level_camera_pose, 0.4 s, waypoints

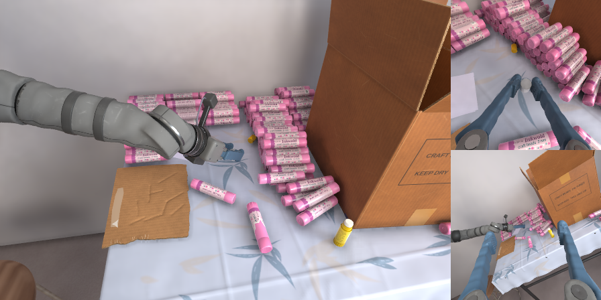R 248 197 -15, -12 7 99, 93 36 9, 124. L 32 426 531, 54 62 57, 73 0 -69, 21. Camera 491, 2 62 78, 100 -3 0
R562549246488507599593536509124 L508606383554562557573500431021

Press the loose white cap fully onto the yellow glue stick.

L539596351568549555563499422011
